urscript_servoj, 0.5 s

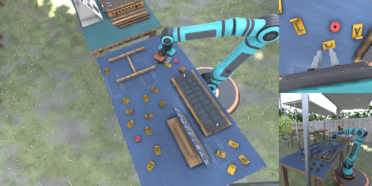R joints 46 -22 124 1 78 -59, 319 -260 910, 1 1 -100, -23 97 1, 24. Base. Camera 905 352 1918, -22 -44 -87, -80 60 -10
servoj([0.7977, -0.3817, 2.1704, 0.0126, 1.3558, -1.0365])
rq_move(199)
set_base([0.000, 0.000, 0.0000])

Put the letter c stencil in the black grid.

servoj([0.8009, -0.3737, 2.1936, 0.0021, 1.3201, -1.0305])
set_base([0.000, 0.000, -0.0001])
